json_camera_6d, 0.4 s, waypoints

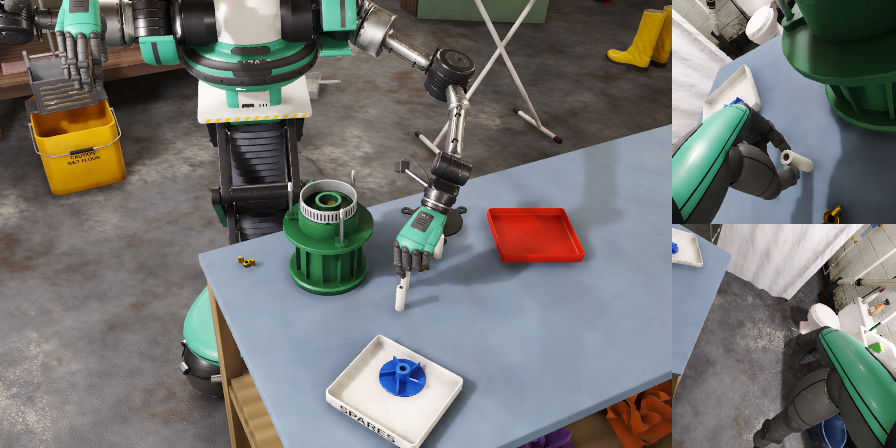R -439 -287 1251, -1 79 61, 13 61 -78, 96, tips 15 -12 123, 21 106 124, 4 106 125, -13 107 122, -28 104 102. L 146 91 1367, -2 79 61, 61 -48 63, 8, tips 15 -31 124, 16 -63 126, 7 -45 63, -10 -42 57, -22 -41 51. Base. Camera 1782, 1 -79 -61
{"right": {"position": [-0.439, -0.287, 1.251], "rotation": [0.991, -0.078, 0.111, 0.135, 0.608, -0.782], "gripper": 0.096, "thumb": [0.015, -0.012, 0.123], "index": [0.021, 0.106, 0.124], "middle": [0.004, 0.106, 0.125], "ring": [-0.013, 0.107, 0.122], "little": [-0.028, 0.104, 0.102]}, "left": {"position": [0.146, 0.091, 1.367], "rotation": [-0.793, -0.382, 0.475, 0.609, -0.478, 0.633], "gripper": 0.008, "thumb": [0.015, -0.031, 0.124], "index": [0.016, -0.063, 0.126], "middle": [0.007, -0.045, 0.063], "ring": [-0.010, -0.042, 0.057], "little": [-0.022, -0.041, 0.051]}, "base": [0.000, 0.000, 0.000]}

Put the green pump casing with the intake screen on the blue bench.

{"right": {"position": [-0.440, -0.287, 1.251], "rotation": [0.991, -0.077, 0.110, 0.135, 0.608, -0.782], "gripper": 0.096, "thumb": [0.015, -0.012, 0.123], "index": [0.021, 0.106, 0.124], "middle": [0.004, 0.106, 0.125], "ring": [-0.013, 0.107, 0.122], "little": [-0.028, 0.104, 0.102]}, "left": {"position": [0.146, 0.090, 1.366], "rotation": [-0.793, -0.382, 0.475, 0.609, -0.478, 0.633], "gripper": 0.015, "thumb": [0.015, -0.026, 0.124], "index": [0.015, -0.068, 0.126], "middle": [0.007, -0.043, 0.072], "ring": [-0.010, -0.040, 0.065], "little": [-0.021, -0.040, 0.058]}, "base": [0.000, 0.000, 0.000]}
